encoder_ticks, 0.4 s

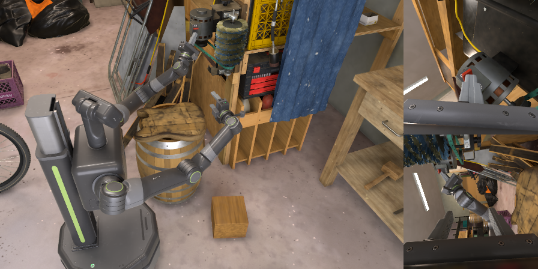R joints 79 -12 45 91 -74 30, 598 244 859, -22 98 1, -1 1 -100, 66. L joints 41 65 92 143 52 4, 584 635 1016, 49 65 57, 70 10 -71, 0. Torso joints 300. Camera 223 -1012 1815, 19 72 -67, 98 -22 4
2951,1915,2556,3087,1204,2388,66,2511,2784,3092,3669,2642,2091,0,300

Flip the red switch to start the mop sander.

2951,1915,2557,3087,1204,2388,66,2420,2790,3274,3671,2783,2069,40,300
